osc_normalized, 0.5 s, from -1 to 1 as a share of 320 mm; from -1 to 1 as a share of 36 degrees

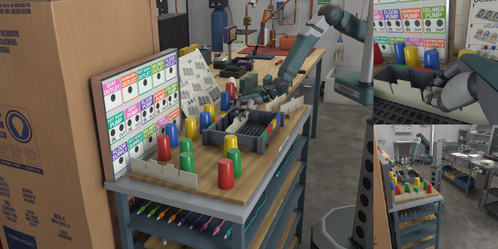R 53 701 85, -46 55 -70, 67 73 14, 0, tips 16 39 124, 23 53 126, 7 52 125. Base. Camera -1417 1261 689, 91 -20 -37, -24 -97 -5

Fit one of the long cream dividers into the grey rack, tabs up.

[0.000, 0.000, -0.033, 0.000, 0.000, 0.000, 1.00, -0.005, -0.039, 0.011, 0.008, 0.017, 0.007, 0.002, 0.017, 0.010, 0.000, 0.000, 0.000]
